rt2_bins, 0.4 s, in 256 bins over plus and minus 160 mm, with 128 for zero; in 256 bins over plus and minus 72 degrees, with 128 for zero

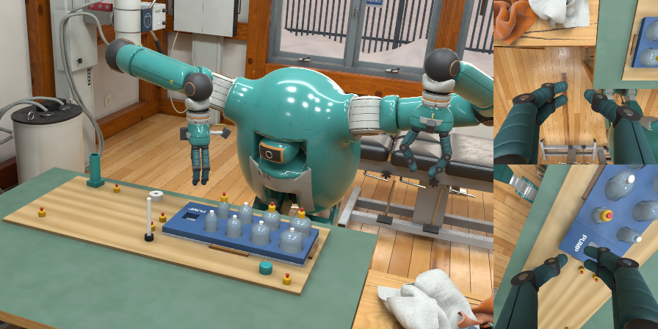R 429 -124 124, 3 4 -100, 79 61 5, 24, tips 0 -21 145, 12 20 147, -12 20 147. L 372 418 243, 1 0 -100, 0 -100 0, 24, tips 0 21 146, 12 -20 147, -12 -20 147. Base. Camera 1638 483 690, -87 -34 -36, -39 92 6

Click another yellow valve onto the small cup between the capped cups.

0 122 54 110 127 129 128 207 128 128 128 128 128 128 128 128 128 128 128 128 128 128 128 205 128 128 128 128 128 128 128 128 128 128 128 128
